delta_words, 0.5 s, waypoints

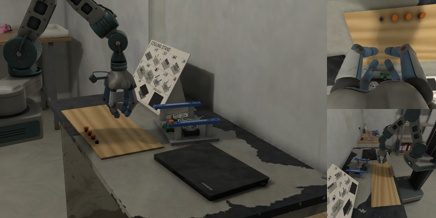R -155 521 1524, 1 100 0, 39 -1 92, 32, tips 0 -25 157, 26 0 158, 0 25 158, -26 0 158. Base. Camera 641, 0 32 95, 100 -1 0

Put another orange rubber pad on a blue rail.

R left 107 down 10 away 6 ccw 4 tipleft 1 open 1i500500500m500500500r500500500 B500500500
